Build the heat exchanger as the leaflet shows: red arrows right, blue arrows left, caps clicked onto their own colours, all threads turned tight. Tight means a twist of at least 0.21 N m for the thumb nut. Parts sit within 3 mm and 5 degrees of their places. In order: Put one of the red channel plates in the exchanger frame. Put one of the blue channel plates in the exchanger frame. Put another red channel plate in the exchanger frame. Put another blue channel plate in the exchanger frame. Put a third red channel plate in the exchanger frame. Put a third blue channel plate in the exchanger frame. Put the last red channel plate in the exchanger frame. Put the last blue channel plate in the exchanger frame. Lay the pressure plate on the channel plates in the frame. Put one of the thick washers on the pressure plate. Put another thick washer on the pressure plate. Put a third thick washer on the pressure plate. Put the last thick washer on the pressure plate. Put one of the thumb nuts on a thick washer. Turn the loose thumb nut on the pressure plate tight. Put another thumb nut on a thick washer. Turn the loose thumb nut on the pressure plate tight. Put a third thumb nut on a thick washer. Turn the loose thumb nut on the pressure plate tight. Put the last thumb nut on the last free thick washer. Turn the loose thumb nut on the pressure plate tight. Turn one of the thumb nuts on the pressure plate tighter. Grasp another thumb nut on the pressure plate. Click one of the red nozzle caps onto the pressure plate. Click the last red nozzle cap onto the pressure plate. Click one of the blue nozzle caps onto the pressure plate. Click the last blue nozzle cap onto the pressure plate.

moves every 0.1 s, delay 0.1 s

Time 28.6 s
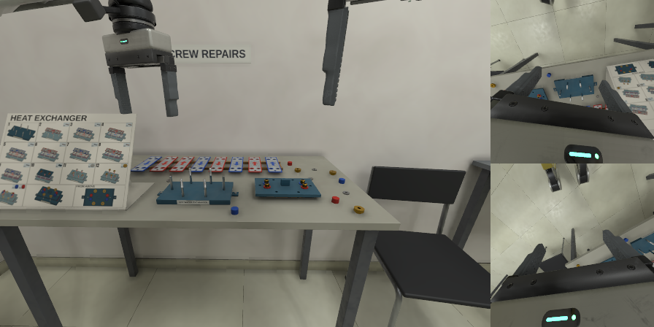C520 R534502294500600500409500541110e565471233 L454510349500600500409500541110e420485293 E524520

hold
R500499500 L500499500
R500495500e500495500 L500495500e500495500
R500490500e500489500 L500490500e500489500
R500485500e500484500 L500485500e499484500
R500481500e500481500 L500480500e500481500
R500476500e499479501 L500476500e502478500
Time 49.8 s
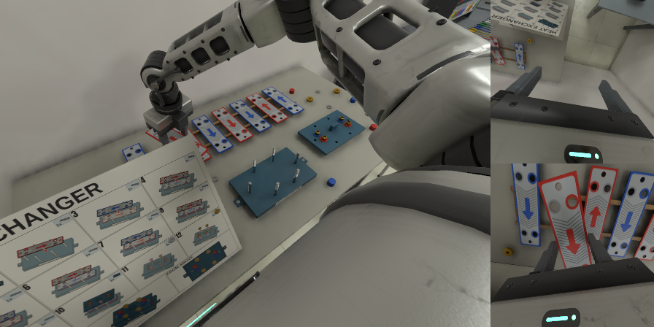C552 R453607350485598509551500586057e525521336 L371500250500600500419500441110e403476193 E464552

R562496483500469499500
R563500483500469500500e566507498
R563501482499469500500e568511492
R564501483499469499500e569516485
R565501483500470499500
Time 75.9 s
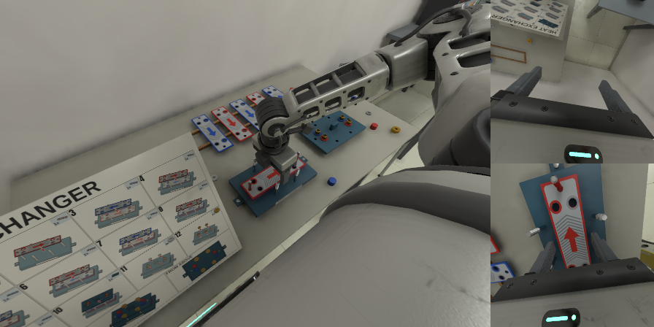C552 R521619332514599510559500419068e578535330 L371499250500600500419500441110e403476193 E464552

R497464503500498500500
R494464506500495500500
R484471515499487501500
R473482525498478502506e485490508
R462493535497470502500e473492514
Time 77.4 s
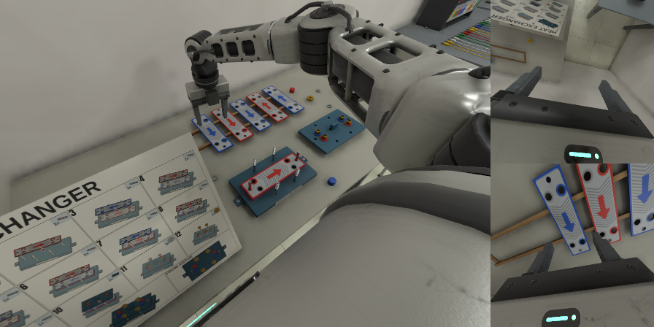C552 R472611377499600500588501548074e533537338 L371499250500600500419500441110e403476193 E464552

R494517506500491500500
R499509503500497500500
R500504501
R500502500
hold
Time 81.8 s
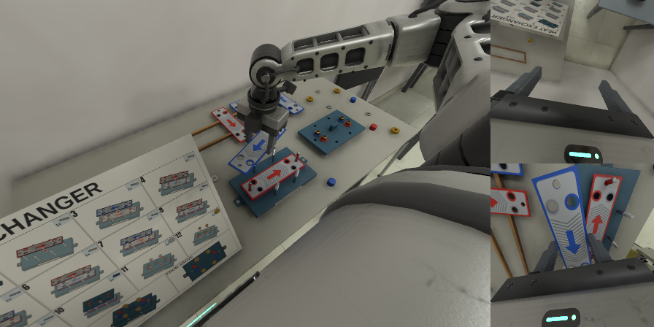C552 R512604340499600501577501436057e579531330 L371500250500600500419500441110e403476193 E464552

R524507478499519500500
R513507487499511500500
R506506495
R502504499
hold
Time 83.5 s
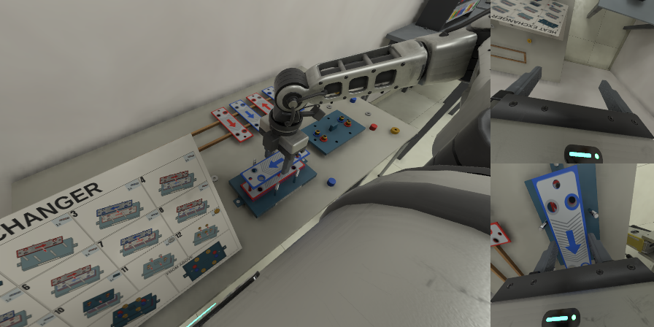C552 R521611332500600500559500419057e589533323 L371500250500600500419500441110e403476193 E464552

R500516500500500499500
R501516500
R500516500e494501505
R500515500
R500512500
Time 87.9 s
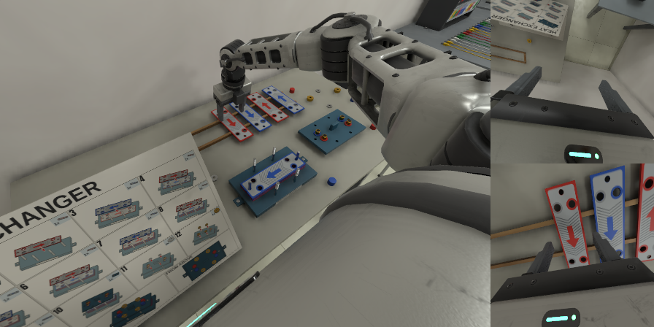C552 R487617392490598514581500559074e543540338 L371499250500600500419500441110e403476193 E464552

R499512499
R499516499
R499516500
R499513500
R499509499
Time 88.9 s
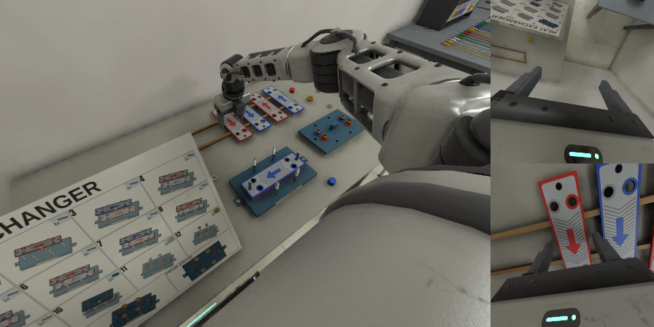C552 R487626392490598514581500559074e540545337 L371499250500600500419500441110e403476193 E464552

R500500500500500500460
R500500500500500500490
R500500500500500500490
R500500500500500500490
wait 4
R501496499500499500500
R501489498500498500500
R504478493500492500500
R507469486500485500500
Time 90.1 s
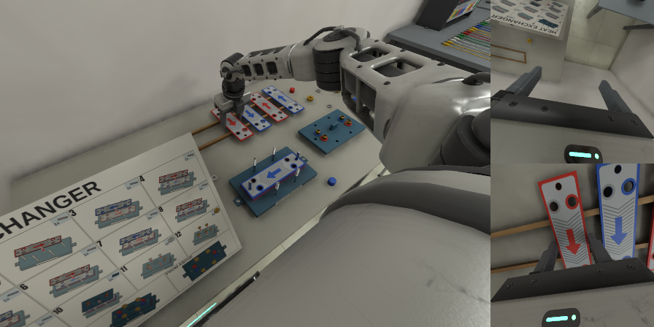C552 R487624391490598514580500560057e542544338 L371499250500600500419500441110e403476193 E464552

R513463477499477500500e537475500
R517461469499470500500
R521467461499466500500
R524477455499464500500
R527488451499464500500
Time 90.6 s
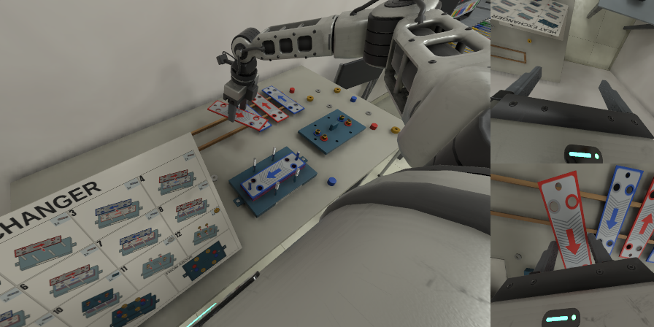C552 R494606378485598508546500589057e562533337 L371499250500600500419500441110e403476193 E464552

R530495448499464500500
R531499445499463500500
R531500445499463499500
R530502447500465499500
R528503451499468500500
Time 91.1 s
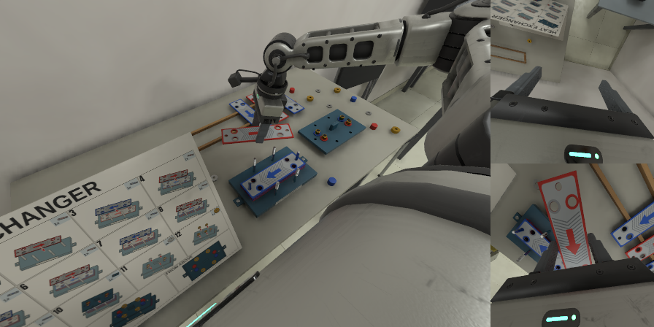C552 R510603350483599497481500598057e585532327 L371499250500600500419500441110e403476193 E464552

R523505460499474500500
R517507472499481500500
R510508484499489499500
R504506494500495500500
R501503498500499500500
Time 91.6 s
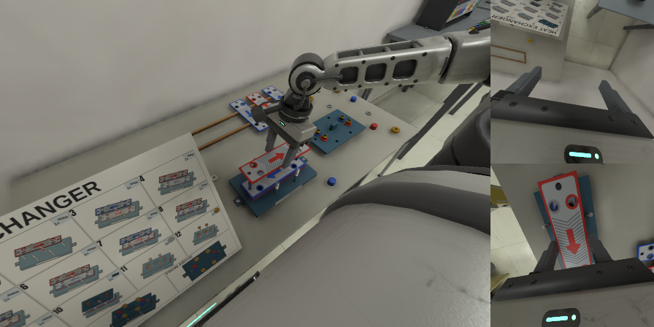C552 R521605332486599490443500582057e595532318 L371499250500600500419500441110e403476193 E464552

R500501499
R500501500
hold
hold
hold
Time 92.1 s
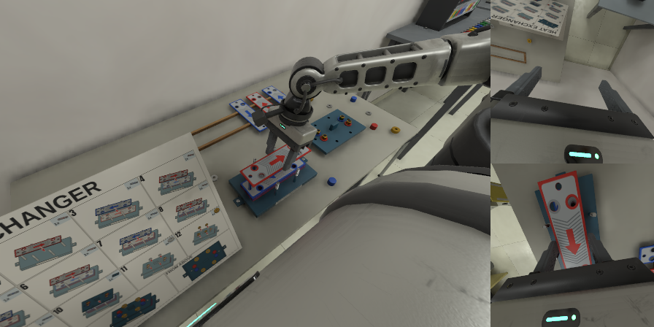C552 R521606332486598490442500581057e595533318 L371499250500600500419500441110e403476193 E464552

hold
R500501500
R500502500
R500505500
R500507501
R500508501
R500510500
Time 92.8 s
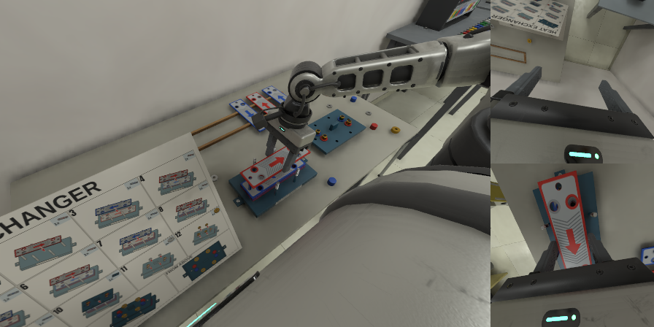C552 R521609332486599490442500581057e595533318 L371499250500600500419500441110e403476193 E464552

R500512500
R500514500
R500515500
R500516500e494500506
R500514500
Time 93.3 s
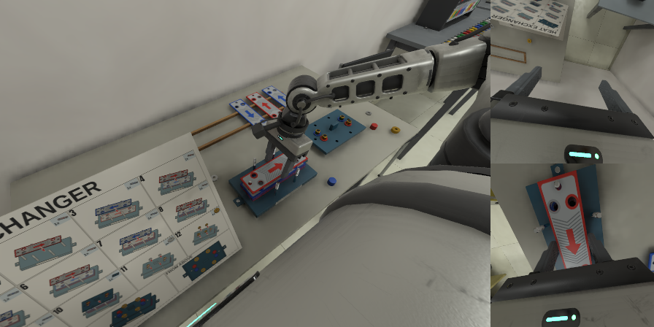C552 R521616332486599490442500581057e593534320 L371499250500600500419500441110e403476193 E464552

R500511500
R500508500
R500504500
hold
hold
R500501500500499500511
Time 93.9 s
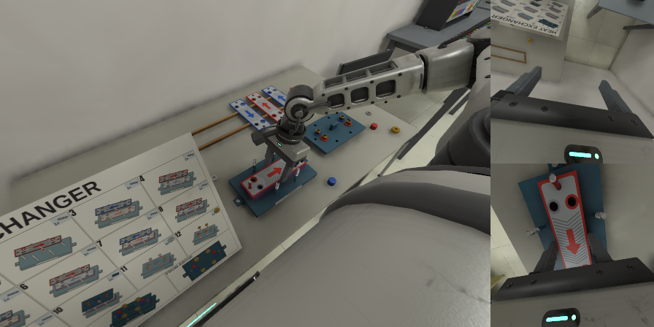C552 R521621332486599490442500581057e591534322 L371499250500600500419500441110e403476193 E464552

hold
hold
hold
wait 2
R500495500
R500489500
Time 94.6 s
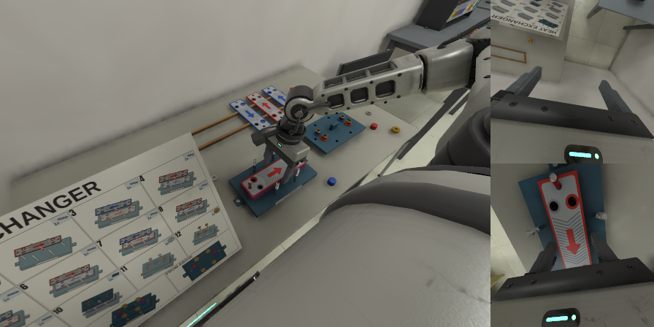C552 R521621332486599490441500581068e591534322 L371499250500600500419500441110e403476193 E464552

R500480500
R500472500
R498463499500500499500
R496455497501500498500
R493449494502500497500
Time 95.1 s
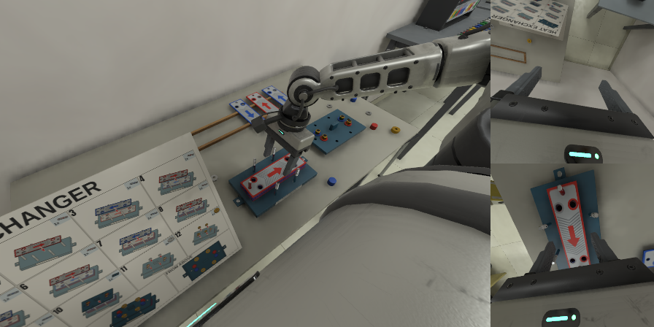C552 R521608332486599490441500581068e594532319 L371499250500600500419500441110e403476193 E464552

R490447492502500497500
R488445491502500496500
R487443490503500495500
R486442490503500495500e481479515
R486443489503500496500e477476515
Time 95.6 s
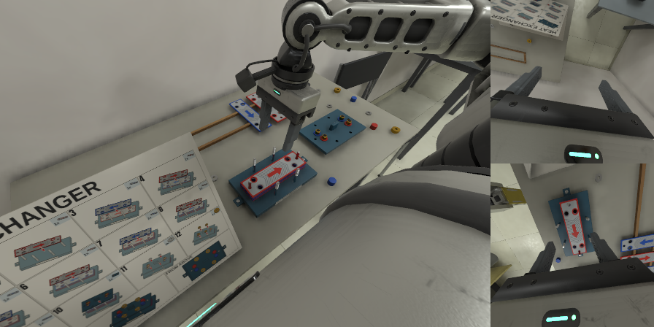C552 R515579328493600495441500581068e591528322 L371499250500600500419500441110e403476193 E464552

R488448491503500496500
R490456492502500496500
R492468495501500497500
R495481496
R498492498
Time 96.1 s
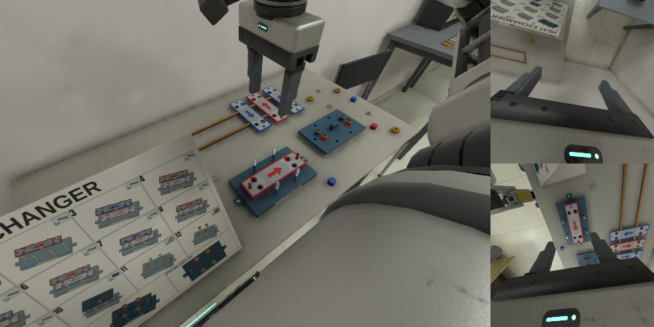C552 R510554323500600500441500581068e580517328 L371499250500600500419500441110e403476193 E464552

R499498500500500500500
hold
hold
R500500500
B499500505
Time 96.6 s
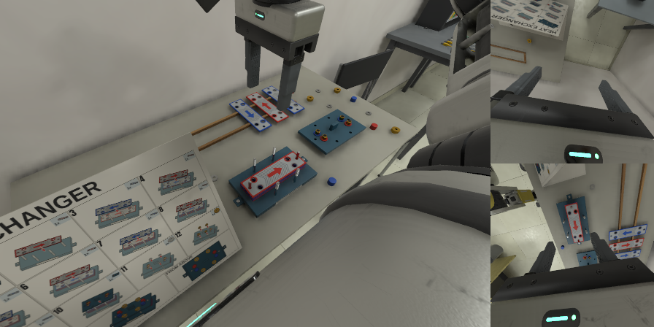C552 R509552323500600500441500581068e579516329 L371499250500600500419500441110e403476193 E464552

B499500513
B498500523
L499500499 B498500532
B497500541
R499500500 L500500499 B496500549
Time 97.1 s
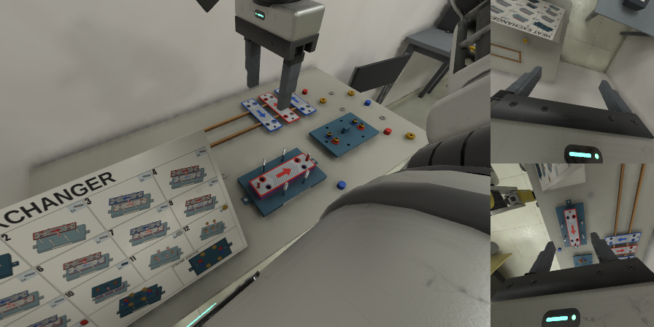C552 R507552323500600500440500580068e578516329 L369499249500600500420500440110e401476195 E464552

L500500499 B495500556
B495499563
L500500499 B495499568
B494500573
B494500577
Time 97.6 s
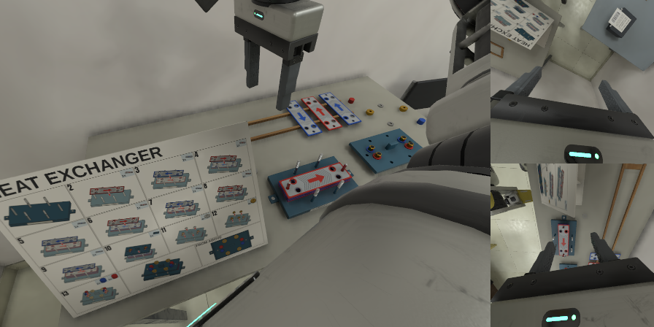C552 R507552322500600500439500579068e579515328 L371499244500600500421500439110e404476191 E464552

B494500580
B494499582
R500500500 B493499582
B493499582
B494500580
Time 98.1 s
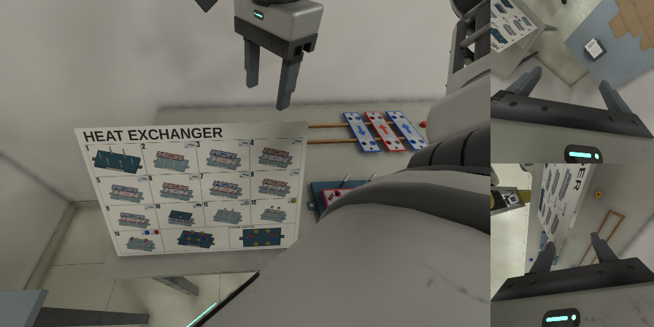C553 R509550325500600500439500579068e581513330 L373497248500600500421500439110e405474195 E464552

B494500577
B494500573
B494500568
B495500562
B496499555
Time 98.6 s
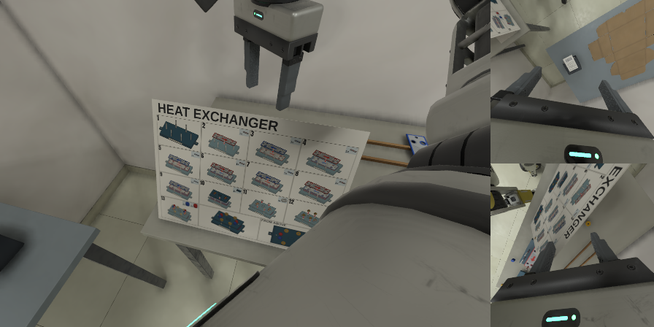C552 R501551326500600500439500579068e572514333 L365498250500600500421500439110e397475197 E464552

B497499548
B497500540
R501500500 L500500501 B497500531
B498500522
L501500501 B499500513
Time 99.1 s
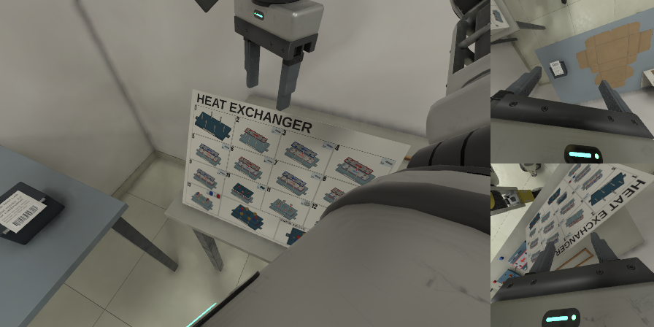C552 R513553324500600500441500581068e583517329 L375501250500600500419500441110e407477195 E464552

R501501501 L501500502 B498500506
B492500507
B481500515
R501499498 B468499526
L501498496 B457499535
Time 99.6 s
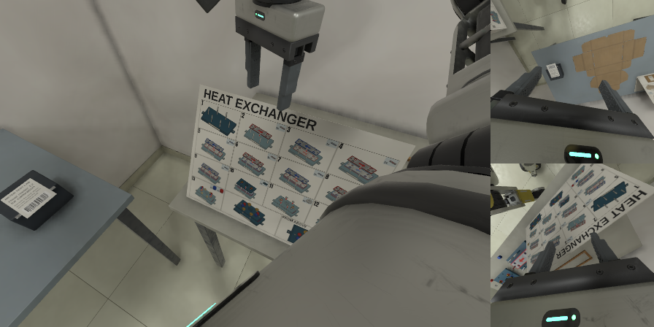C553 R509553324500600499441501580068e578516331 L371500250500600500420500440110e403477196 E464552

R500499498 B449498542
B442498547
L500500499 B437497551
B434497554
B434496555
